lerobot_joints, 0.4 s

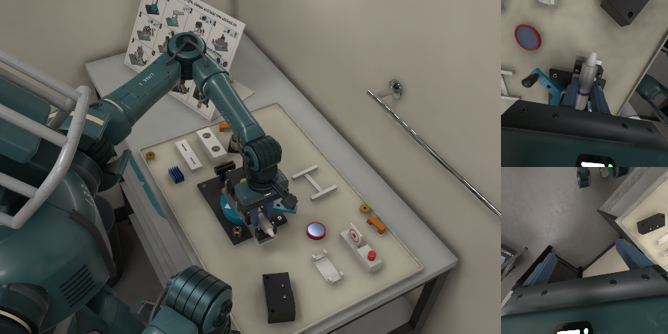R joints 131 48 -103 112 -58 97 -117, 371 -189 1168, 0 0 -100, 0 100 0, 110. L joints 106 63 -116 117 -89 77 -3, 397 281 942, -1 0 -100, -82 -58 1, 23. Torso joints 411. Base. Camera 469 -504 1935, -8 69 -72, 99 12 0
{"right_j1.pos": 131.2, "right_j2.pos": 47.7, "right_j3.pos": -103.0, "right_j4.pos": 111.8, "right_j5.pos": -58.1, "right_j6.pos": 96.8, "right_j7.pos": -117.1, "right_grip.pos": 100, "left_j1.pos": 105.6, "left_j2.pos": 63.4, "left_j3.pos": -115.5, "left_j4.pos": 116.8, "left_j5.pos": -88.6, "left_j6.pos": 76.8, "left_j7.pos": -3.2, "left_grip.pos": 21, "t1.pos": 411.2, "forward.pos": 0.0, "left.pos": 0.0, "turn_left.pos": 0.0}

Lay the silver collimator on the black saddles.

{"right_j1.pos": 131.1, "right_j2.pos": 47.6, "right_j3.pos": -103.0, "right_j4.pos": 111.7, "right_j5.pos": -58.1, "right_j6.pos": 96.8, "right_j7.pos": -117.2, "right_grip.pos": 100, "left_j1.pos": 104.4, "left_j2.pos": 63.2, "left_j3.pos": -115.9, "left_j4.pos": 116.5, "left_j5.pos": -89.6, "left_j6.pos": 75.7, "left_j7.pos": -3.1, "left_grip.pos": 2, "t1.pos": 411.2, "forward.pos": -0.1, "left.pos": -0.1, "turn_left.pos": 0.0}
